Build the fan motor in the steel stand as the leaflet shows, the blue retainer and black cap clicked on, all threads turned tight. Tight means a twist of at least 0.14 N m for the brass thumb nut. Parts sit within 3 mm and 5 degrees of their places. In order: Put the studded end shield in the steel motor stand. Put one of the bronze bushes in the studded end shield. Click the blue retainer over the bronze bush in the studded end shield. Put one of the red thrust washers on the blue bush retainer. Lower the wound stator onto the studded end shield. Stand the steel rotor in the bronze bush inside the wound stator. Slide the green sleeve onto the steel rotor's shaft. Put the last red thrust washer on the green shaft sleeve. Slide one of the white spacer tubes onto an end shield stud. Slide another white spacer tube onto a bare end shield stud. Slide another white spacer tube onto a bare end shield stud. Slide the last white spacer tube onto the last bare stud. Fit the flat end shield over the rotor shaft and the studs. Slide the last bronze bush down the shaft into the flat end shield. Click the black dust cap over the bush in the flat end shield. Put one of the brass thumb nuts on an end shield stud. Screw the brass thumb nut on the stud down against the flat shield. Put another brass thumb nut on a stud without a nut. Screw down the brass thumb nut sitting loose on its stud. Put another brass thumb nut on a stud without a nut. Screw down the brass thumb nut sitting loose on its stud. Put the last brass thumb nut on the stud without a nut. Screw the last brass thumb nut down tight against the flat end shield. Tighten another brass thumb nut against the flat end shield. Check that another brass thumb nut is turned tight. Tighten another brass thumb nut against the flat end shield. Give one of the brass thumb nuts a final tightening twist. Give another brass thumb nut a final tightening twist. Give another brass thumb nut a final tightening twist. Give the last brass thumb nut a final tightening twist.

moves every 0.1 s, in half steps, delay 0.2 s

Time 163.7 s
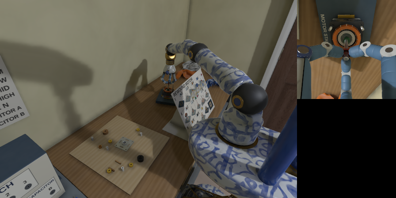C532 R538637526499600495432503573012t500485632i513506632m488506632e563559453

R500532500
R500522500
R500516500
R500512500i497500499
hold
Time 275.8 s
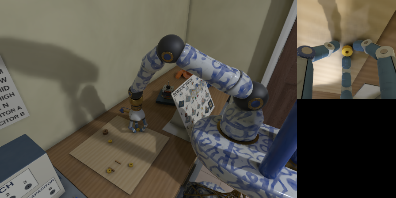C532 R484664431500600500573500569028t500478647i519511647m481511647e520538395

Rt500505500i495497500m505497500
Rt500501500i498499499m502499499
Rt500503498i494496496m507497496
Rt500507496i490494494m511494494
Rt500509495i488493493m512493493
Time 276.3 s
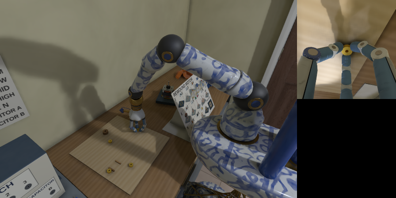C532 R484664431500600500573500569016t500484647i514508648m486508648e520538394

hold
hold
Rm511495494
hold
hold
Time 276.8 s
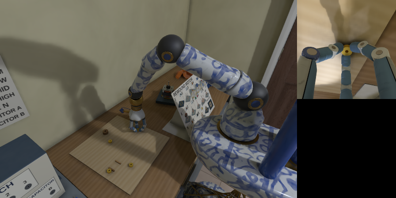C532 R484664431500600500573500569014t500485646i513508647m487506646e520538395

R502478500500498500500
R502454500500492500500
R502432500500484500500
R504416507500476500500
R512408519500472500500
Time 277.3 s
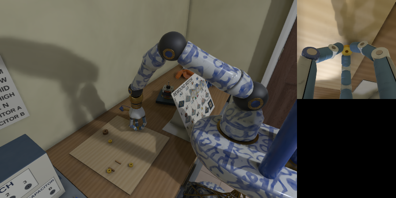C532 R484659431500600500571500571014t500485646i513508647m487507646e522535394

R523410532500470498500
R534420547499470498500
R545436562499470498500
R552458576500470498500m512496495
R556478581500470498500
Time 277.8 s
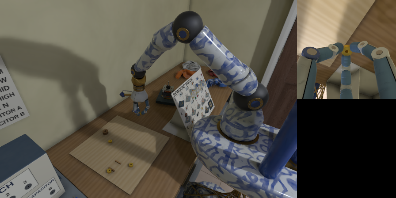C532 R489636438500600500550500587014t500485646i513508647m487506646e533520395

R558490582498470500500
R560496584500468500500
R559498586500468498500
R558500582500470498500
R558500584500470500500
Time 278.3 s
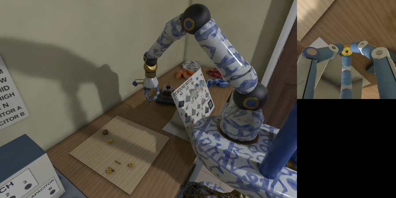C532 R505629461500600500521500598014t500485646i514507647m487508647e542516408

R558500584500470500500
R560500584502470500500
R560500582502470500500
R558498582500470500500
R558500584500470498500t500507497i487494493m512494493
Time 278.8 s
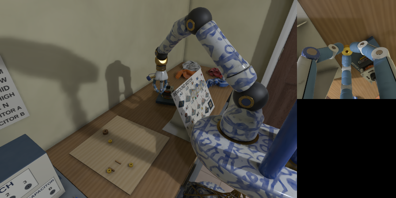C532 R521630484500600499492501600014t500486646i514507647m487508647e550520424

R558500584502470500500
R557502580502470500500
R550508567500474500500
R538514554500480500500
R521524532502486500500
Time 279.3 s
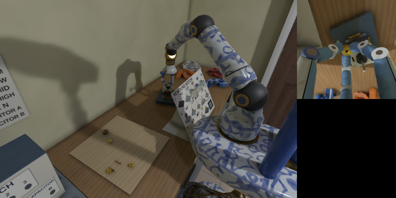C532 R536630505500600499466501594014t500485646i513508647m487507646e559528439

R507528512502492500500
R501518502
hold
hold
hold
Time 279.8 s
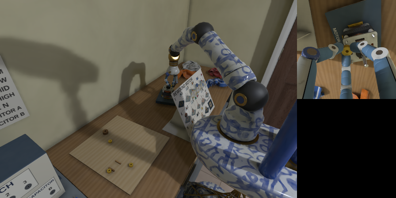C532 R543635515500600499452501588014t500485646i513508647m487507646e562535446

R502504500
R505510503m512496495
R503512503
R502514500
R500514498
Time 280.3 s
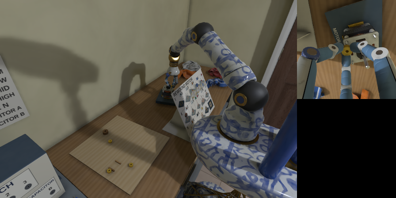C532 R543636515500600500453500588014t500485646i513508647m487507646e562535446

R500510498
R500508500
R500510500
R500510500
R500510500
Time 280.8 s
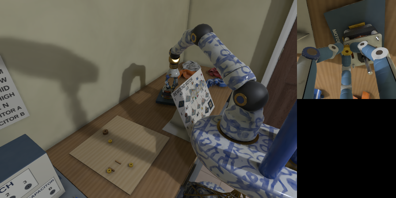C532 R543640515500600500453500588014t500485646i513508647m487507647e562537447

R500508500
R500504500
hold
hold
Rt500504498i494497497m506497497
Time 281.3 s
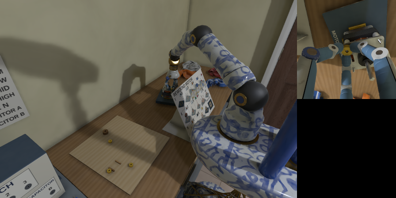C532 R543642515500600500453500588014t500485646i513508647m487507647e562538448

Rt500499500i499500500m501500500
Ri501500500m499501500
R500500500t500499500i501501500m499501500
Rt500498500i502501500m498501500
Rt500497500i502502500m498501500
Rm498501500
Rt500499500m498502500
Rm499501499
hold
Rt500499500
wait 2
R500490500
R500482500502500500500
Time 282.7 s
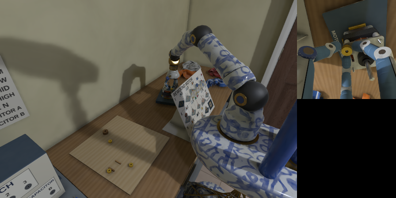C532 R543642515500600500453500588023t500480646i517510647m483510646e562538448

R501484496513500507500
R502488490524500512500
R504490491519500509500
hold
hold
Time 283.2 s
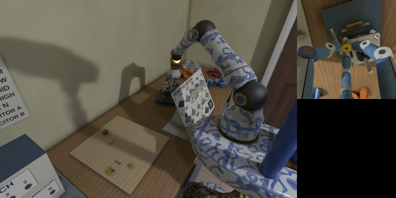C532 R544639515495599509453489588024t500480646i517510647m483510646e563531444

hold
Rt500502500i497498499m502499500
Rt500505500i495497499m504498500
Ri495497500
Rt500505500i496497500m504498500
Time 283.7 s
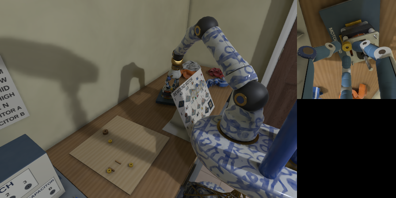C532 R544639514494599512453486587023t500480646i516510647m483510646e564529443

Rt500505500i496497500m504498500
Rt500505500i496497500m504498500
Rt500505500i496497500m504497500
Rt500505500i495497500m504497500
Rt500505500i495497500m504497500
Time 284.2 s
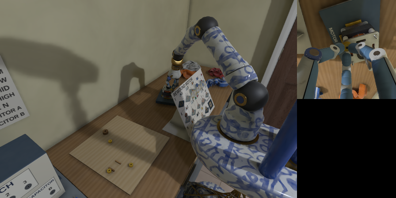C532 R544639514494599512453486587008t500488646i510506647m489507647e564529443

Rt500505500m505498500
Rt500502499i497498498m502499499
Rt500505498i493496496m506497497
Rt500506497m506496496
hold
R500500500500492500500
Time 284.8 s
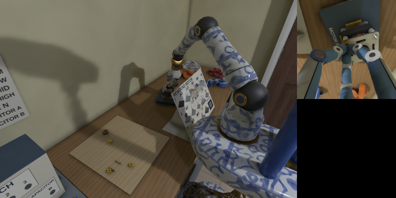C532 R544639514494599512453486587000t500493647i506504648m493504647e564529443

R500500500503458497500
R500500500504422491500
R500498500505404487500e519498507
R500498502507402487500t500504497
R500500500507404489500
